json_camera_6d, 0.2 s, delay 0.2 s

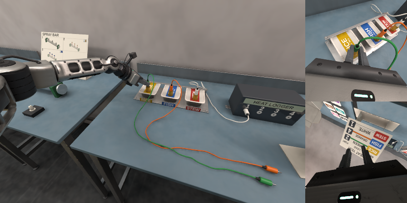R 505 158 -72, 62 -7 78, -71 37 60, 32. L -33 -97 649, 67 25 70, 51 53 -68, 14. Base. Head 17 38. Camera 422, 0 -79 -61
{"right": {"position": [0.505, 0.158, -0.072], "rotation": [0.330, 0.928, -0.174, -0.714, 0.366, 0.597], "gripper": 0.032}, "left": {"position": [-0.033, -0.097, 0.649], "rotation": [0.541, -0.809, -0.230, 0.510, 0.533, -0.675], "gripper": 0.014}, "base": [0.000, 0.000, 0.000], "head": [0.296, 0.661]}

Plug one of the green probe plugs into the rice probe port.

{"right": {"position": [0.505, 0.157, -0.072], "rotation": [0.330, 0.928, -0.174, -0.714, 0.366, 0.597], "gripper": 0.032}, "left": {"position": [-0.034, -0.088, 0.657], "rotation": [0.546, -0.807, -0.226, 0.510, 0.533, -0.675], "gripper": 0.000}, "base": [0.000, 0.000, 0.000], "head": [0.295, 0.661]}
